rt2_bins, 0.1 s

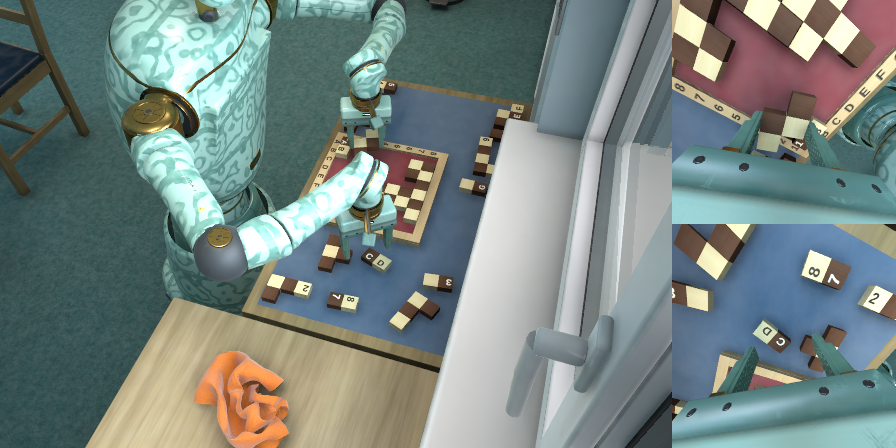R 509 -208 66, 0 0 -100, -82 -57 -1, 75. L 416 87 65, 0 1 -100, -94 -34 0, 58. Base. Camera 756 -946 1100, -25 58 -78, 94 33 -5

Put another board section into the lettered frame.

0 125 108 126 129 129 102 80 131 114 125 128 129 108 143 128 128 128
